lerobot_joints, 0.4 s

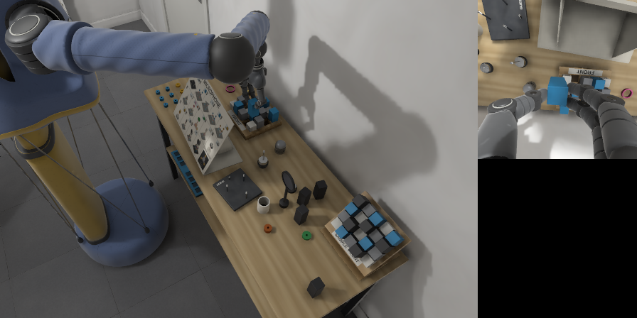R joints 101 42 -117 105 -69 3 55, 746 -263 247, 0 0 -100, -12 99 0, 30, tips 0 -27 176, 15 26 177, -15 25 178. Torso joints 890. Base. Camera 246 -1256 1296, 24 56 -79, 92 -40 0
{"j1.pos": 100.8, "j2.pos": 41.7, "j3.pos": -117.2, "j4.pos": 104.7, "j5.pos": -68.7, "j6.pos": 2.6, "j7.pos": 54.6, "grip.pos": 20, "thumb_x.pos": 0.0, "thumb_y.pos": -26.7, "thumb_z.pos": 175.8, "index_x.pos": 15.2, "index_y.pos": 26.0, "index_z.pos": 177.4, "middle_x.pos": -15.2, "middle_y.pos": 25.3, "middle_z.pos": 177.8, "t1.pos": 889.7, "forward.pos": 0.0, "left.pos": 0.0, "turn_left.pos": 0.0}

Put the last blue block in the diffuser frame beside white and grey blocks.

{"j1.pos": 97.2, "j2.pos": 32.0, "j3.pos": -115.8, "j4.pos": 98.0, "j5.pos": -67.3, "j6.pos": 2.9, "j7.pos": 58.8, "grip.pos": 10, "thumb_x.pos": 0.0, "thumb_y.pos": -4.4, "thumb_z.pos": 167.4, "index_x.pos": 15.2, "index_y.pos": 8.0, "index_z.pos": 171.4, "middle_x.pos": -15.2, "middle_y.pos": 6.5, "middle_z.pos": 170.9, "t1.pos": 887.7, "forward.pos": 0.0, "left.pos": 0.0, "turn_left.pos": 0.0}
